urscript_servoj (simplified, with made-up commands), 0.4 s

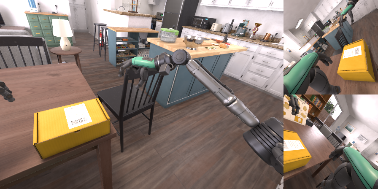R joints 67 56 -34 96 88 -54 -19, 647 -215 941, 31 28 -91, 67 61 42, 69, tips 15 5 124, 24 89 126, 7 89 125, -10 40 66, -22 39 59. L joints 57 55 -23 107 87 -63 -19, 588 190 931, 24 -27 -93, -60 72 -36, 70, tips 15 -4 125, 24 -89 125, 6 -89 125, -9 -40 66, -21 -39 60. Torso joints 139. Base. Head -25 20. Camera 205 -39 1193, 73 -40 -56, -41 -91 11
right: servoj([1.1660, 0.9775, -0.5911, 1.6834, 1.5440, -0.9353, -0.3293])
right: rq_move(71)
right: set_thumb([0.015, 0.005, 0.124])
right: set_index([0.024, 0.089, 0.126])
right: set_middle([0.007, 0.089, 0.125])
right: set_ring([-0.010, 0.040, 0.066])
right: set_little([-0.022, 0.039, 0.059])
left: servoj([0.9922, 0.9567, -0.4012, 1.8649, 1.5184, -1.0993, -0.3314])
left: rq_move(68)
left: set_thumb([0.015, -0.004, 0.125])
left: set_index([0.024, -0.089, 0.125])
left: set_middle([0.006, -0.089, 0.125])
left: set_ring([-0.009, -0.040, 0.066])
left: set_little([-0.021, -0.039, 0.060])
set_torso([0.139])
set_base([0.000, 0.000, 0.0000])
set_head([-0.4373, 0.3479])

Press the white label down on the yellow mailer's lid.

right: servoj([1.1657, 0.9761, -0.5925, 1.6809, 1.5428, -0.9352, -0.3307])
right: rq_move(70)
right: set_thumb([0.015, 0.004, 0.124])
left: servoj([0.9248, 1.0821, -0.3316, 1.9043, 1.5859, -1.0832, -0.3067])
left: rq_move(69)
left: set_thumb([0.015, -0.004, 0.124])
left: set_middle([0.006, -0.088, 0.125])
set_base([0.000, 0.000, -0.0001])
